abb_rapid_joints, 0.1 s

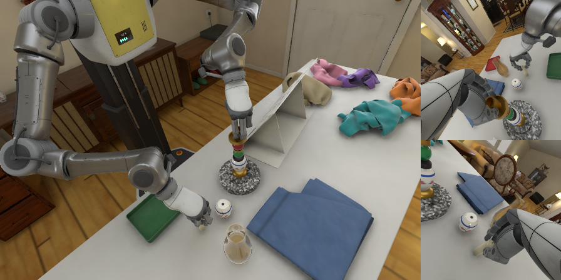R joints 12 49 -34 103 25 -53 38, 594 -365 865, 0 0 -100, 99 10 0, 14, tips 16 33 134, 25 62 135, 6 64 135, -11 47 61. L joints 73 26 -82 100 46 -55 50, 612 -126 1031, 0 2 -100, -65 76 2, 22, tips 16 -32 134, 25 -70 134, 7 -71 134, -11 -44 67. Torso joints 864. Camera 848 -564 1492, -44 56 -70, 85 51 -12
T_ROB_R: MoveAbsJ [11.7,49.1,-33.6,103.3,25.0,-53.1,37.8], vmax, fine, tool0;
T_ROB_R: g_MoveTo 13.8;
T_ROB_R: Set_thumb [15.7,33.0,134.1];
T_ROB_R: Set_index [25.3,62.0,135.2];
T_ROB_R: Set_middle [6.4,64.1,135.1];
T_ROB_R: Set_ring [-10.8,46.7,60.8];
T_ROB_L: MoveAbsJ [72.7,25.7,-82.0,100.2,46.0,-55.5,50.4], vmax, fine, tool0;
T_ROB_L: g_MoveTo 22.4;
T_ROB_L: Set_thumb [15.5,-31.8,133.5];
T_ROB_L: Set_index [25.1,-70.0,134.3];
T_ROB_L: Set_middle [7.1,-70.9,134.4];
T_ROB_L: Set_ring [-10.7,-43.7,67.2];
Set_torso [864.1];

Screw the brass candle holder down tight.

T_ROB_R: MoveAbsJ [11.7,49.1,-33.6,103.3,25.1,-53.1,37.8], vmax, fine, tool0;
T_ROB_R: g_MoveTo 0.0;
T_ROB_R: Set_thumb [12.7,41.1,132.2];
T_ROB_R: Set_index [25.0,58.1,134.3];
T_ROB_R: Set_middle [6.3,60.7,134.3];
T_ROB_R: Set_ring [-10.8,46.8,60.8];
T_ROB_L: MoveAbsJ [77.9,27.6,-84.5,95.7,69.7,-41.6,16.7], vmax, fine, tool0;
T_ROB_L: g_MoveTo 7.4;
T_ROB_L: Set_thumb [16.2,-43.7,130.4];
T_ROB_L: Set_index [24.5,-66.3,133.6];
T_ROB_L: Set_middle [6.9,-65.0,132.6];
T_ROB_L: Set_ring [-10.7,-43.7,65.0];
